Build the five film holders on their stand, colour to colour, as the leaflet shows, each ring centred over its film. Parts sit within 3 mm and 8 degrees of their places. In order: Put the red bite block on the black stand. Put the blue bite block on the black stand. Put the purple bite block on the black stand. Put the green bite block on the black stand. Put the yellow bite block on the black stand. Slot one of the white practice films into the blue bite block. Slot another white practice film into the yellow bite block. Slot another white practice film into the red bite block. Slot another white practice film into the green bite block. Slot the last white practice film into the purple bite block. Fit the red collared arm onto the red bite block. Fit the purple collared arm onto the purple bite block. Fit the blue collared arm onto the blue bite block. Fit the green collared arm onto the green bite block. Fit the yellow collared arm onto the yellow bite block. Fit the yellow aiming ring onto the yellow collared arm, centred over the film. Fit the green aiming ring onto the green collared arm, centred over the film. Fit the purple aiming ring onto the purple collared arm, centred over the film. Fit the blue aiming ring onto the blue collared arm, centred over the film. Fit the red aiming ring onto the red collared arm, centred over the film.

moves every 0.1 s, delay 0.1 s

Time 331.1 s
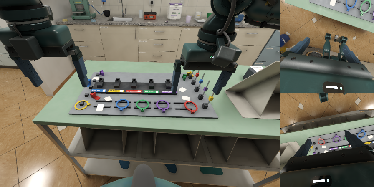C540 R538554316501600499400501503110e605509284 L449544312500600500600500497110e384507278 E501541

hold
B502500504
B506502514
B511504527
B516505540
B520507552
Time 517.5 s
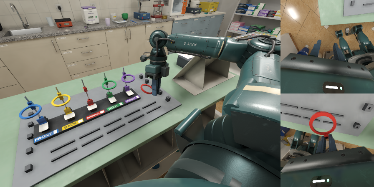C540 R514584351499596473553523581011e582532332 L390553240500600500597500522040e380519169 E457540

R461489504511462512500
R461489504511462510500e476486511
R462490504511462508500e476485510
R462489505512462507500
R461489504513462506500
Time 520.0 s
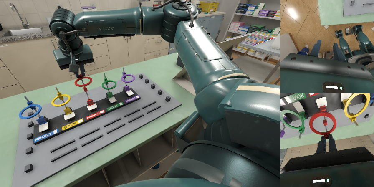C540 R437566360479592534416501446011e524513342 L390553240500600500598500522040e380519169 E457540

R500506501
R500506500
R500506500
hold
R500501500
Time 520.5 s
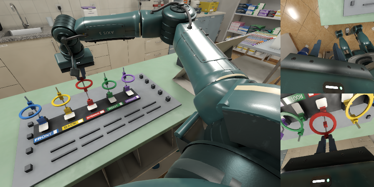C540 R437569360479592535416501446011e523515342 L390553240500600500597500522040e380519169 E457540

hold
hold
R500504499
R500508499
R500511499
R501513499
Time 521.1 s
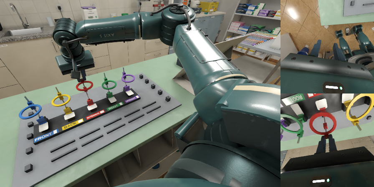C540 R437572360479592534416501446011e523516343 L390553240500600500597500522040e380519168 E457540

R501513499
R500511500
R501509500
R501507499
R500504499
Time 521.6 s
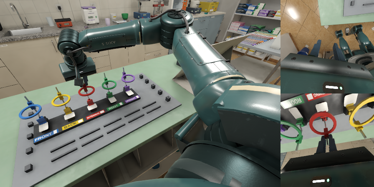C540 R437578359479591535416501446011e523518343 L390553240500600500598500522040e380519168 E457540

R500502500
hold
hold
R500502500500500500516
hold
hold
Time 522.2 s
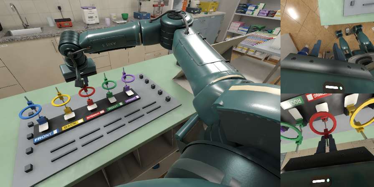C540 R437579359479591535416501446020e523519344 L390553240500600500598500522040e380519168 E457540

hold
R500499500
R500493500
R500484499499500499500e499489497
R502474496496500497500
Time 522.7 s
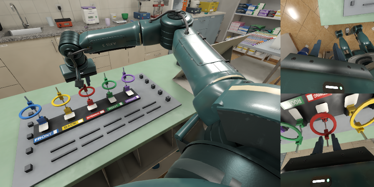C540 R437577359479591535416501446027e524518343 L390553240500600500597500522040e380519168 E457540

R506468491492500495500
R508463487488500492500
R510461485486500490500
R510462484486500490500
R509465485486500491500
